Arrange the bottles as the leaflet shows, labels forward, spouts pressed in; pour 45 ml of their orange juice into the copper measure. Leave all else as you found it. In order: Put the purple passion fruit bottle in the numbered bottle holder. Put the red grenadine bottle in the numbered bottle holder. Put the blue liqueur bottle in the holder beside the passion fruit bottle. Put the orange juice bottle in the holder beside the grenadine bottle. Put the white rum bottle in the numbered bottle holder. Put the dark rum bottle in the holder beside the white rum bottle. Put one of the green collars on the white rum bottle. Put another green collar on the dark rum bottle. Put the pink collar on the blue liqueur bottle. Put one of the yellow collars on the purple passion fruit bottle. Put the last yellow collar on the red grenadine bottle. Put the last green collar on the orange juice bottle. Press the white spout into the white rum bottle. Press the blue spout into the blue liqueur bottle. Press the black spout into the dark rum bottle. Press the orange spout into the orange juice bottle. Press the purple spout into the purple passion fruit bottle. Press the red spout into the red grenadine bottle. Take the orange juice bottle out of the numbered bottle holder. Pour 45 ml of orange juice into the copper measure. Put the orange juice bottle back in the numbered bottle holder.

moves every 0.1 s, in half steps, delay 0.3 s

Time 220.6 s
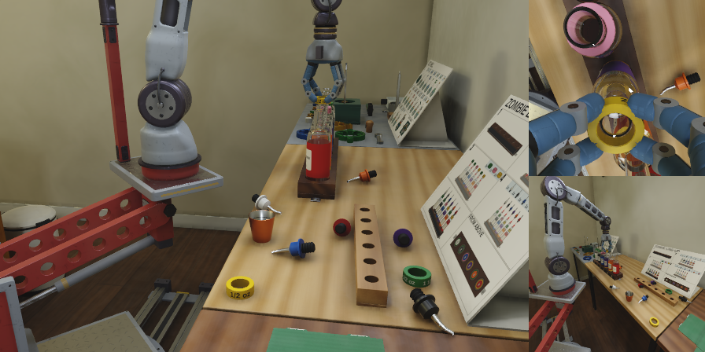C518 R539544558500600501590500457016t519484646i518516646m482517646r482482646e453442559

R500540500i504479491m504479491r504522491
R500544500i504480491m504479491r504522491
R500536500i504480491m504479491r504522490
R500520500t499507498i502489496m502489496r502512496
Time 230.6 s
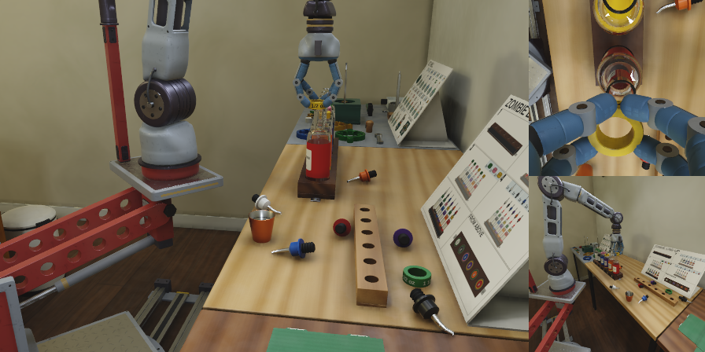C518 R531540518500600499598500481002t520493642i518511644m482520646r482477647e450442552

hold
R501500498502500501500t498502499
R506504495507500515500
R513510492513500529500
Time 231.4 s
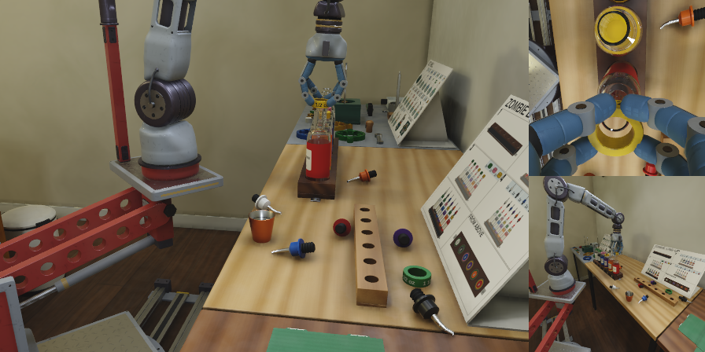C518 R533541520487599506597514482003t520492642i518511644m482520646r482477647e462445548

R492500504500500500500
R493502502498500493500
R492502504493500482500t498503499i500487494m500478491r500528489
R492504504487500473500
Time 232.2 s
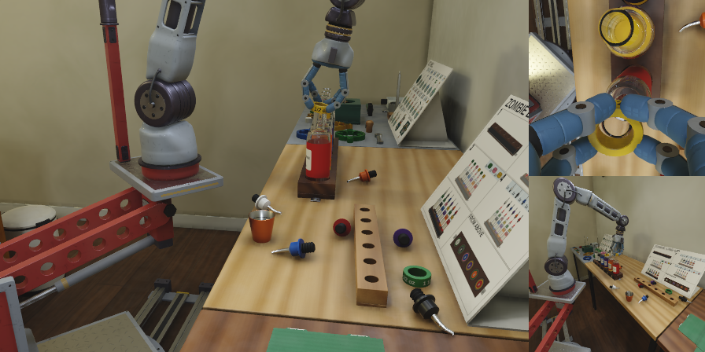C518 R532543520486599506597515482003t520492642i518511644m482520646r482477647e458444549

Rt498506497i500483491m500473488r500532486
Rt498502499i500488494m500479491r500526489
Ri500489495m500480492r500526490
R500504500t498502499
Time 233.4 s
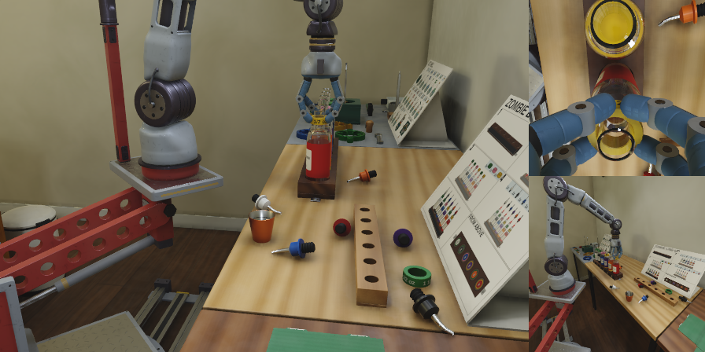C518 R532552520500600500598500481003t520492642i518511644m482520646r482477647e456443550

Rt498484505i500513503m500504501r500499500
Rt499486503i500514503m500504500r500500499
Rt499493501i500511502r500500499
Rt499499500i500504500m500501500
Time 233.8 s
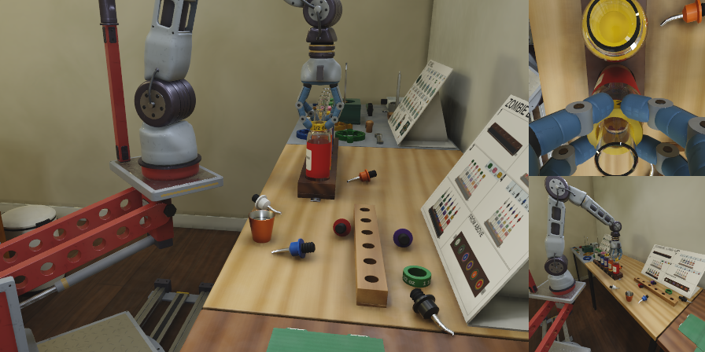C518 R532554520500600500598500481015t520484645i518515645m482522646r482476647e456443550

Ri500499500
hold
Rt500501500m500499500
hold
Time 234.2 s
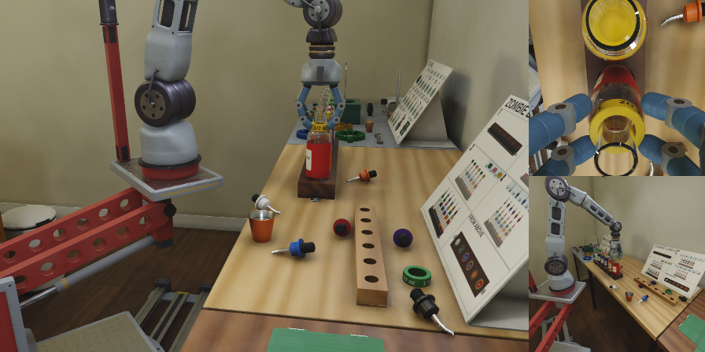C518 R532554520500600500598500481034t518475647i518525647m482525647r482476646e456443550

hold
R500476500t500496500i500504500m500504500r500496500
R501452498500502500500t500495500i500505500m500505500r500495500
R502430487501506498500r500496500
R506428468500512500500
R513456428500522500500
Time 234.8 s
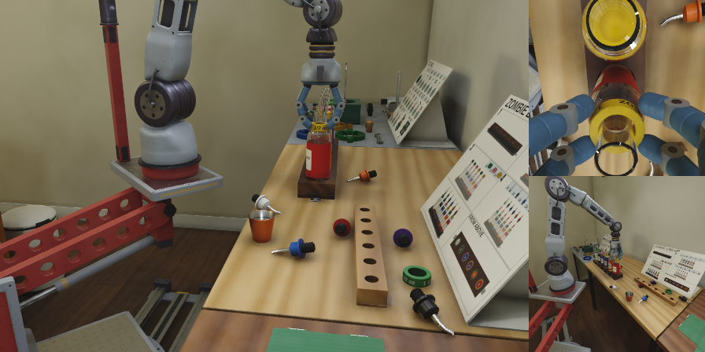C518 R532551520500600500598500481036t518474647i518526647m482526647r482474646e454443551

R521494394500534500500
R523522373500542500500
R523526373500542500500
R525534374499540502500
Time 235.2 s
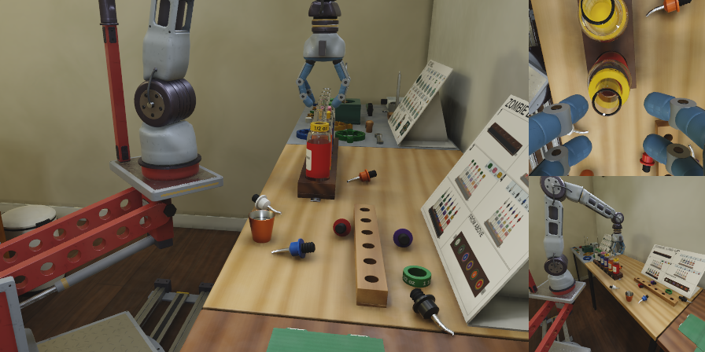C518 R534540510501600501596500470042t518471647i518529647m482529647r482471647e456443547

R526540376499540502500
R530548381498538499500
R530552384498536499500
R534558386498534499500
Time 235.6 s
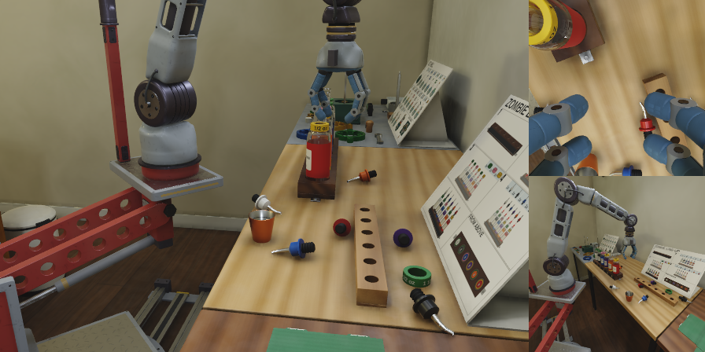C518 R539545485500600501583501444042t518471647i518529647m482529647r482471647e469450533

R534562386499534502500
R533562388498536499500
R533562388498538499500
R534560386498540499500
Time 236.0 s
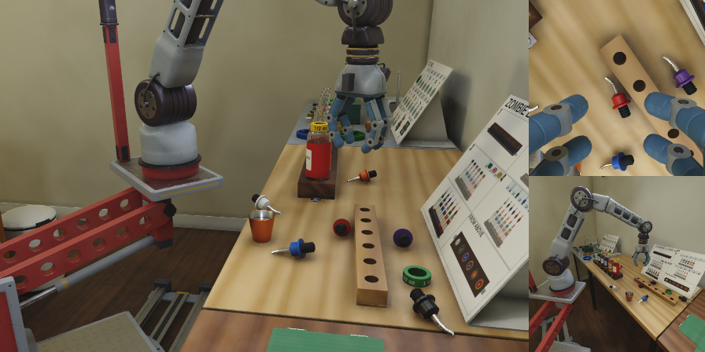C518 R545556462500600501566501425042t518471647i518529647m482529647r482471647e481461517

R536560386500544500500
R535556384498548499500
R533554388498550499500
R527544406497544500500
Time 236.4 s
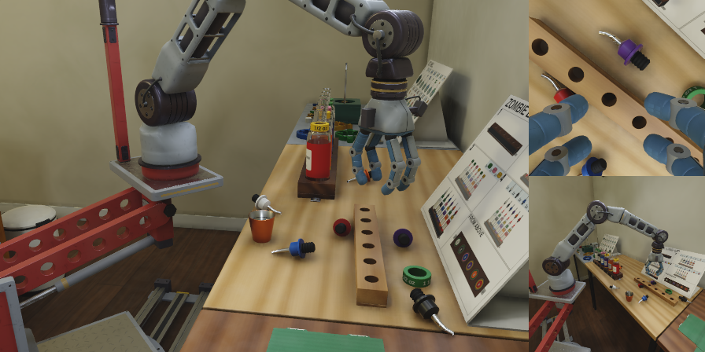C518 R552568439500600501544501410042t518471647i518529647m482529647r482471647e490479500

R521534431497534500500
R513518462498520499500
hold
hold
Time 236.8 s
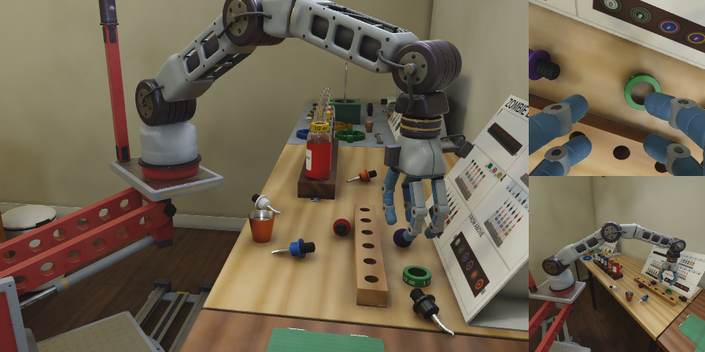C518 R558578418500600501513501401042t518471647i518529647m482529647r482471647e497503486

hold
hold
R501518498
R501538498
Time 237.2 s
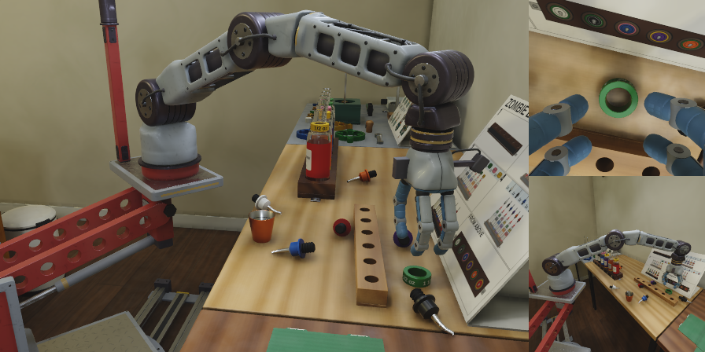C518 R559579415500600501507501400042t518471647i518529647m482529647r482471647e498506485

R501558498
R500562497
R501556498
R500540500
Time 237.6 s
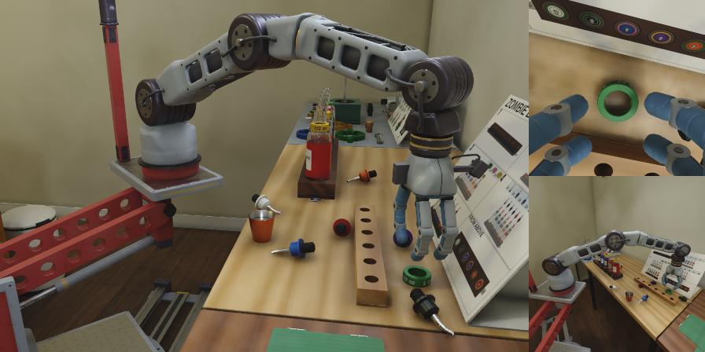C518 R560584415500600501507501400042t518471647i518529647m482529647r482471647e498508485

R500520500
hold
hold
Rt500502500i500498500m500498500r500502500
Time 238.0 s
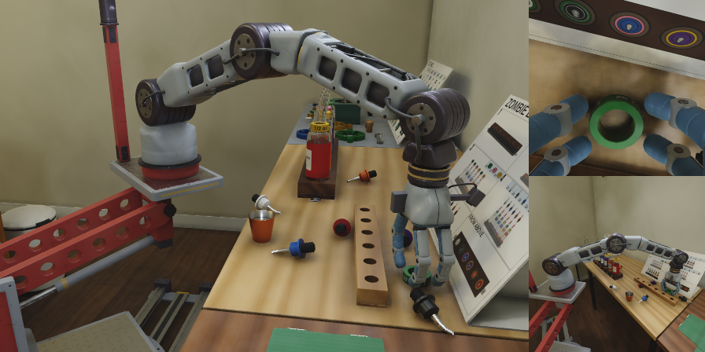C518 R560594415500600501507501400042t518471647i518529647m482529647r482471647e499511484

Rt500505500i500494500m500495500r500505500
Rt500508500i500491500m500492500r500508500
Rt500510500i500489500m500490500r500510500
Rt500505500i500494500m500495500r500505500
Ri500495500r500505500
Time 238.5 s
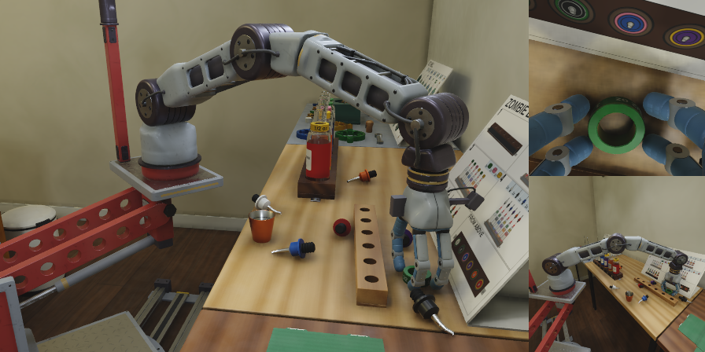C518 R560594414500600501507501400035t518475647i518526647m482526647r482474647e499511484

Rt500507497i500489496m500489496r500510496
Rt500521491i500471486m500471487r500528487
Rt500530484i500458474m500458475r500541475
Ri500459474r500541475
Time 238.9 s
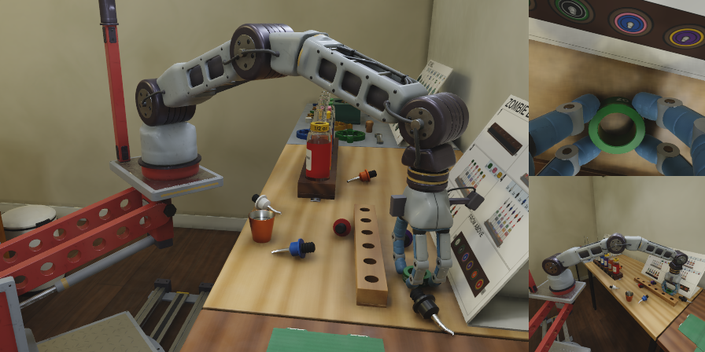C518 R560594414500600501507501400023t518480647i518519647m482521647r482480647e499511484

Ri500461476m500462478r500540476
Rt498524487i500463477m500464479r500538478
hold
Rt498523488i500463478r500537479
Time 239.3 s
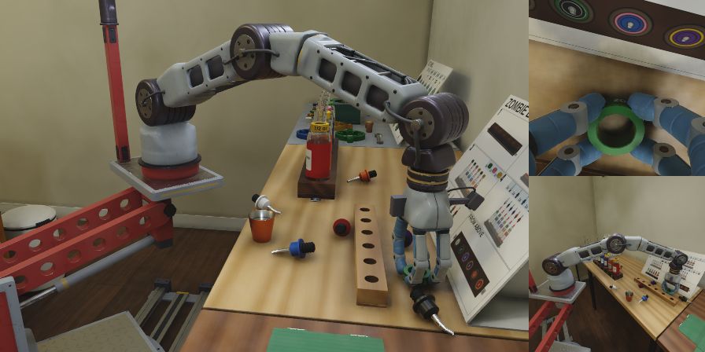C518 R560594414500600501507501400015t520485645i518516646m482516645r482482645e499511484

R500480507
R496446519500498500500
R491420543500494500500
R484420573500488500500
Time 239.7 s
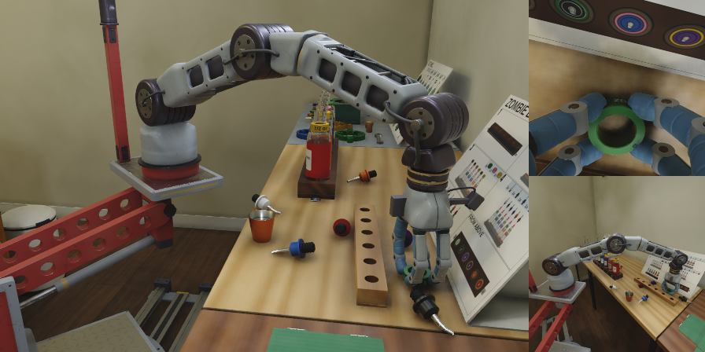C518 R560594414500600501507501400015t520485645i518516646m482516645r482482645e499510484

R480426595499486502500
R478428605499486502500i501464478m501465479r501536479
R478430605502486501500
R479430603503486500500
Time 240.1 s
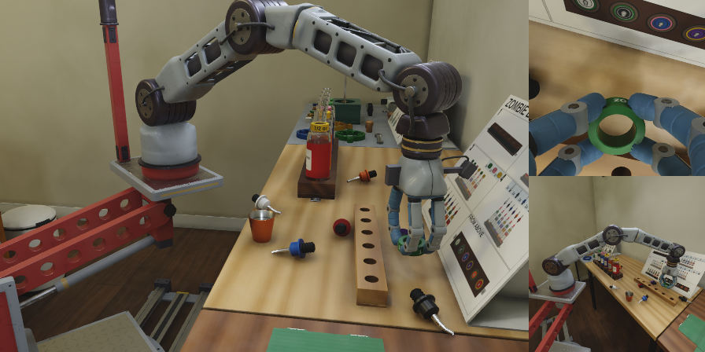C518 R557580425501600500513500401015t520485645i518516646m482516645r482482645e494489494

R477432602502486501500
R478432605502484501500
R479436606502482501500i501463478m501465479r501537479
R481438607502482501500i501463478m501465479r501537479
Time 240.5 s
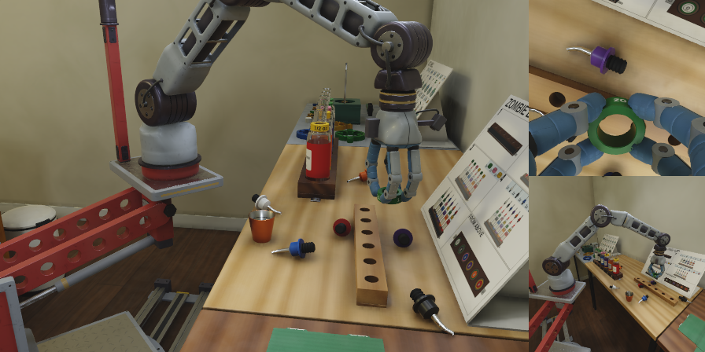C518 R553566446501600500522500403015t520485645i518516646m482516645r482483645e487470509

R481442610502482501500i501463478m501465480r501537479
R483444611500480500500t497523489i501463478m501465480r501537479
R484450614500478500500i501463478m501465480r501536479
R482454616502478501500i502463478m502466479r502536479
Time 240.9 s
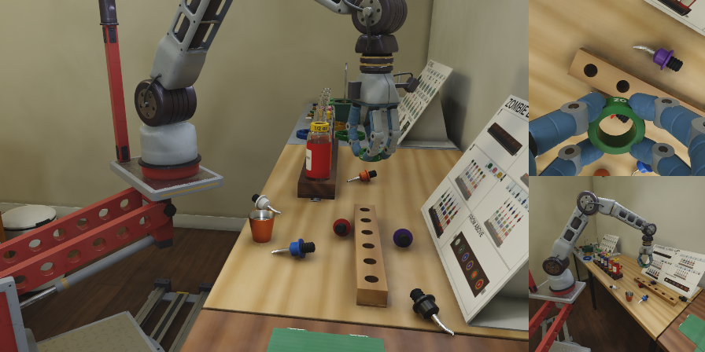C518 R548553468500600500534500406015t520485645i518516646m482516645r482483645e478456525

R481462617502480501500t498521489i502465479m502467480r502535480
R481468617502480501500t498520490i502466481m502469482r502534482
R480476619502478501500t498519491i502467482m502470484r502533483
R479482621502478501500i502468482m502470483r502532483
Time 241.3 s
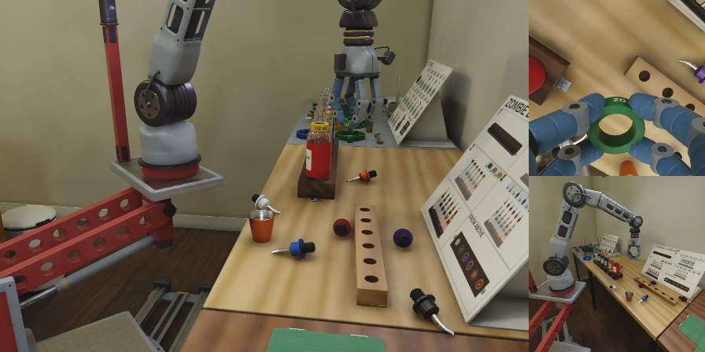C518 R544543491500600499548499412015t520485645i518516646m482515645r482482645e467448539

R476488624503478500500i502468483m502471484r502532484
R476492624503478500500t498519491i502469483m502471484r502531484
R477502612502480501500i502469483m502472485r502531484
R480514595502484501500t498518491i502470484m502473485r502530485
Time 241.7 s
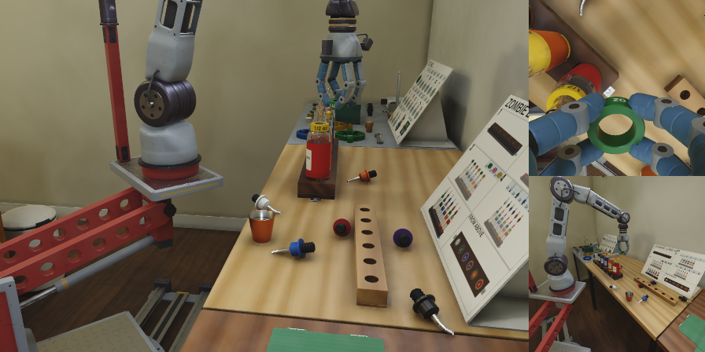C518 R540539515500600499560499420015t520485645i518516646m482515645r482482645e456443550

R488518563502490501500i502470484m502473485r502530485
R495510531t497518492i502470485m502473486r502530486
Ri502469484m502473486r502531485
Rt498519491i503469483m503472485r503531484
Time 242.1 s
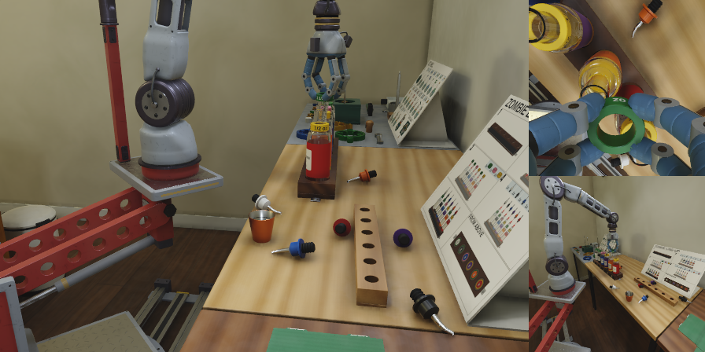C518 R535540536500600500570500429015t520485645i518516646m482515645r482482645e450442556

Ri503469483m503472485r503531484
R501500498502500501500t498519491i503470484m503473486r503530485
R508504499504500515500i503471484m503473486r503530485
R515508496508500530500t497518491i503471484m503473486r503530485
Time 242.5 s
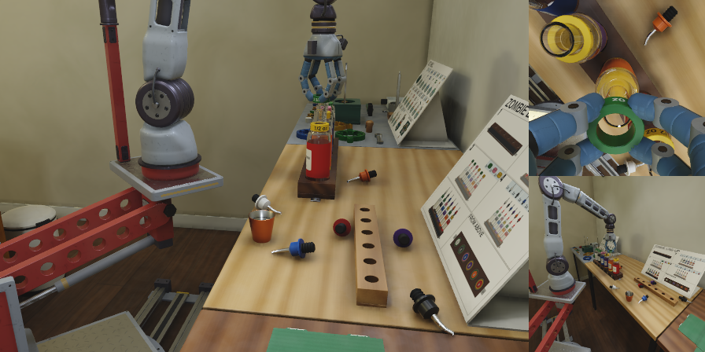C518 R535541538500600500571500429016t520484646i518516646m482516645r482482646e450442556

R518514496509498541500i503470484m503473486r503530485
R512512497509498539500t497519491i503470484m503473486r503530485
R506510499506500526500t497520490i503469483m503472485r503532483
R497504500t497521490i503468483m503471485r503532483
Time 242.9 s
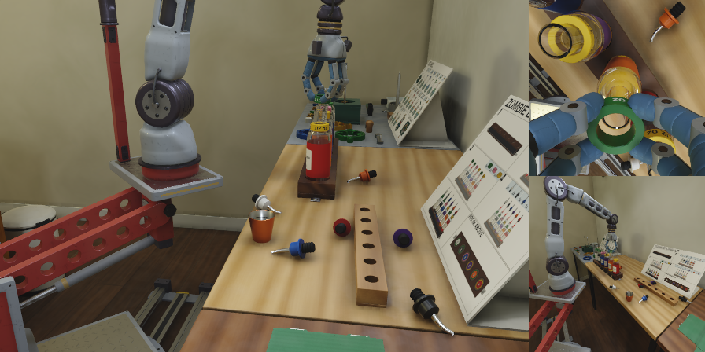C518 R536542538486599504570512429016t520484646i518516646m482516645r482482646e462444553

R492502501498500499500i503468483m503471485r503532483
R492502501499500492500i503468483m503471485r503532483
R492502501496500482500i503469483m503471485r503532483
R492504501493500472500i503469483m503471485r503532483
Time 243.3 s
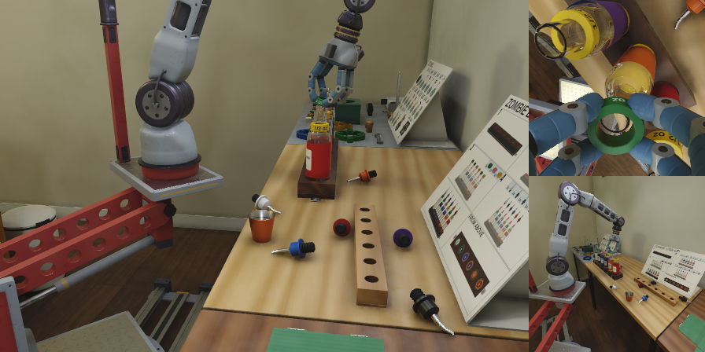C518 R537543538471596507567525430016t520484646i518516646m482516645r482482646e469447552

R493506502492500464500t497520490i503469483m504471485r503532483
R494506501493500462500i504469483m504471485r504532483
R496504499494500474500i504469483m504471485r504532483
Rt497521490i504469483m504471485r504532483
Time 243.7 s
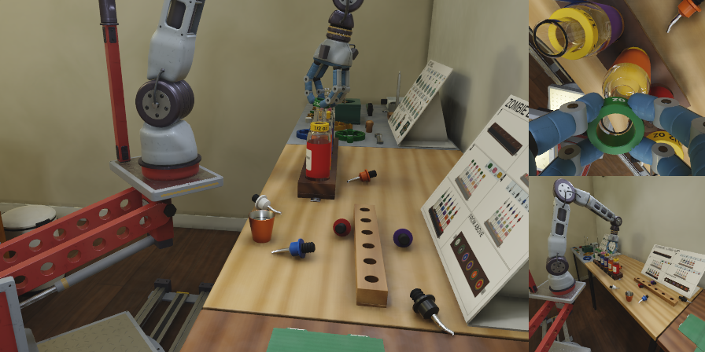C518 R535544538485599503570513430016t520484646i518516646m482516645r482482646e458443554

Ri504468483m504471485r504532483
Ri504468483m504471485r504532483
Ri504468483m504471485r504532483
R502504501i504469483m504471485r504532483
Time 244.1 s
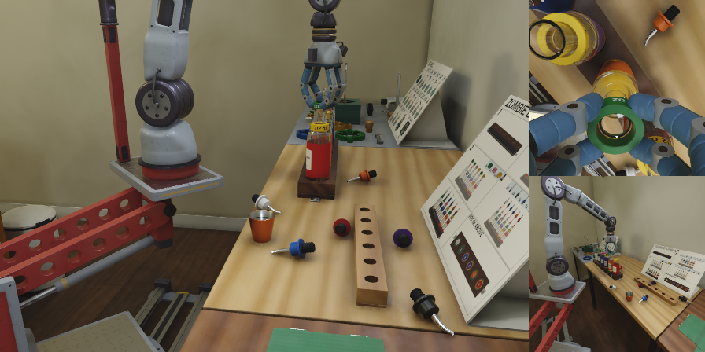C518 R535545538500600500571500430016t520484646i518516646m482516645r482482646e452442555

R502512501i504469483m504471485r504532483
R500526500i504469483m504471485r504532483
R500540500i504469483m504472485r504532483
R499544502i504469483m504472485r504532483
R499534502i504469483m504472485r504532483
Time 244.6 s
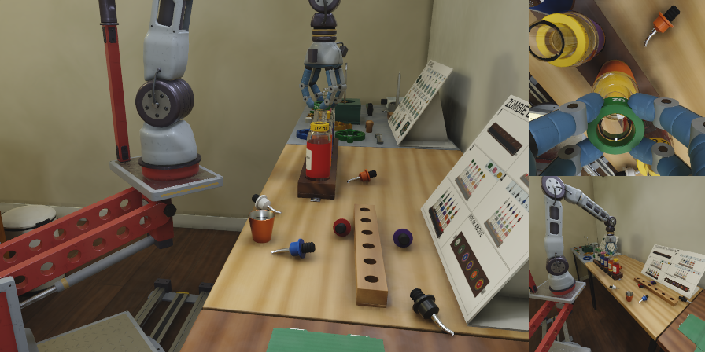C518 R535546538500600500571500430016t520484646i518516646m482516645r482482646e453442555

R500520500t499511496i502483493m502485494r502517493
Rt500499500i500499500m500499500r500501500
Ri500501500m500501500r500499500
hold
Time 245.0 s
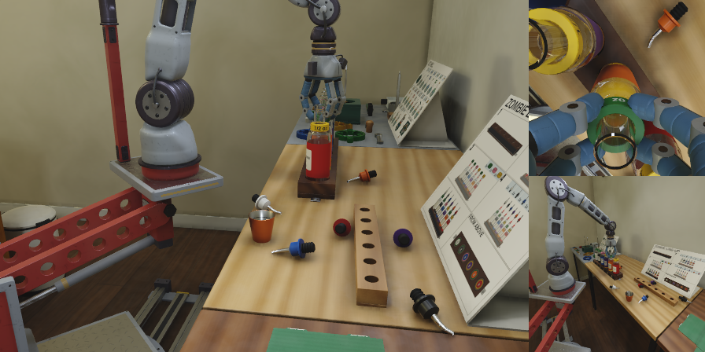C518 R535554538500600500571500430016t520484646i518516646m482516645r482482646e456443554

Rt499500500
Rt499499500i500500499m500500499r500500499
Rt499496500i500503500m500503500r500497500
Rm500503500r500497500
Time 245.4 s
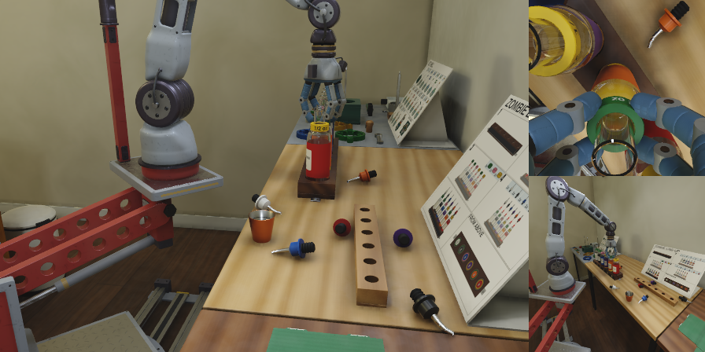C518 R535554538500600500571500430021t520482646i518519646m482518646r482480646e456443554

Rt500498499m500503500r500497500
Ri500501500m500501500r500499500
Rt500499500i500502500m500502500
Rt499499501m500502501
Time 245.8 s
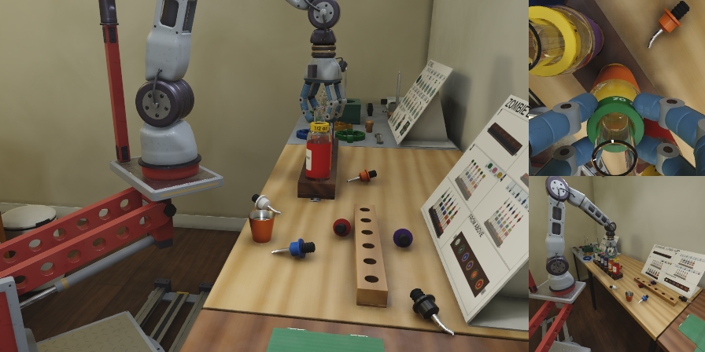C518 R535554538500600500571500430027t519478646i518521646m482521646r482477646e456443554

Ri500502500r500500501
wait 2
R500478500t500498500i500502500m500502500r500498500
R496452499500502500500
R484428495500510500500t500497500i500503500m500503500r500497500
R465428487500522500500
R430458474502544501500m500501500r500499500
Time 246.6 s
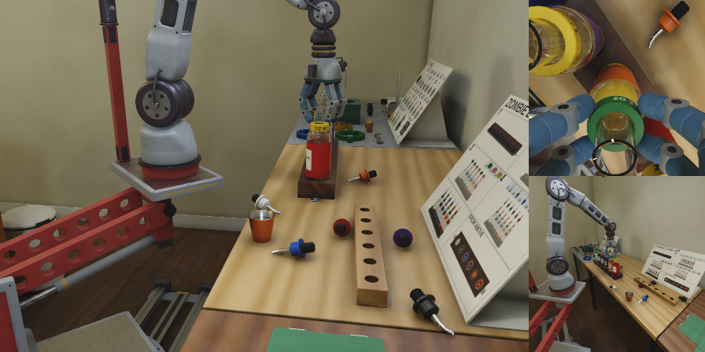C518 R535552538500600500571500430033t519476646i518524646m482524647r482476647e454442555

R402500461502566501500
R402532444502576501500
R421548428500574503500
R447564409500570503500
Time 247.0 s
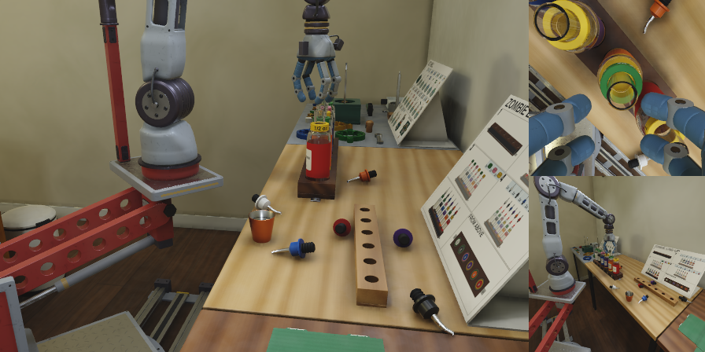C518 R525541534500600501554500416037t519473646i518527646m482527647r482474647e440440557

R464574400499570502500
R473580394499570502500
R475582395499572502500
R471586397499576502500
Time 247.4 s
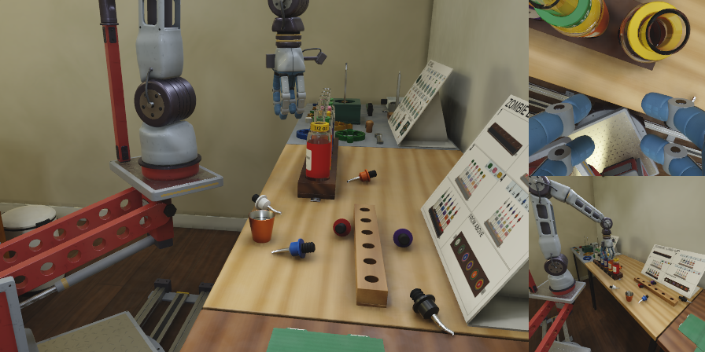C518 R511551519500600502505502400038t519473646i518527646m482527647r482474647e441441555

R469588403498576503500
R471578417498568503500
R477562436499556502500
R485536462497534500500
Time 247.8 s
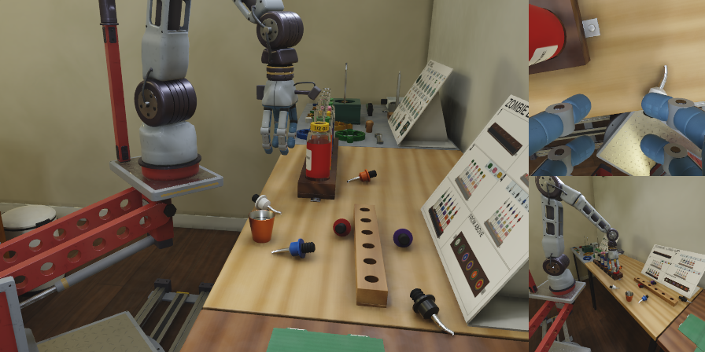C518 R505568499500600502455502411038t519473646i518527646m482527647r482474647e453444541

hold
hold
hold
R500500500500500500500
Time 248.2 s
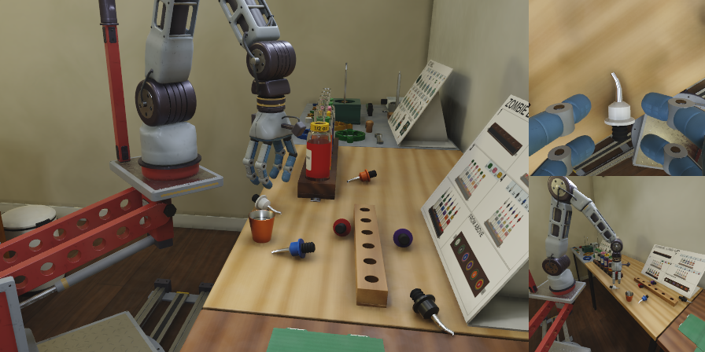C518 R501579488499600502428501430038t519473646i518527646m482527647r482474647e458447533

R500504500
R502522501500498500500
R502544501500494500500
R502558501
